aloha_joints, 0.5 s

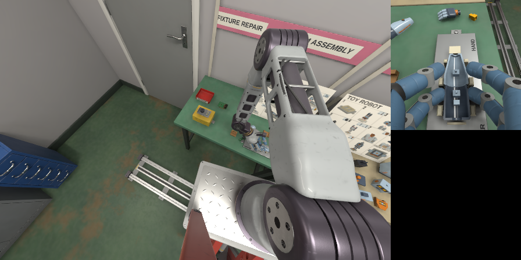R joints -12 81 108 103 -48 103, 478 -110 795, -12 -77 -63, -99 17 -2, 26, tips 18 -21 147, 18 21 147, -18 22 147, -18 -21 147. Torso joints 623. Base. Camera 102 208 1573, 42 13 -90, 29 -96 0
[-0.207, 1.412, 1.892, 1.796, -0.841, 1.802, 0.20, 0.018, -0.021, 0.147, 0.018, 0.021, 0.147, -0.018, 0.022, 0.147, -0.018, -0.021, 0.147, 0.623, 0.000, 0.000, 0.000]

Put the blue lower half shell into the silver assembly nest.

[-0.209, 1.412, 1.893, 1.798, -0.840, 1.802, 0.33, 0.018, -0.029, 0.147, 0.018, 0.029, 0.147, -0.018, 0.025, 0.145, -0.018, -0.026, 0.145, 0.623, 0.000, 0.000, 0.000]
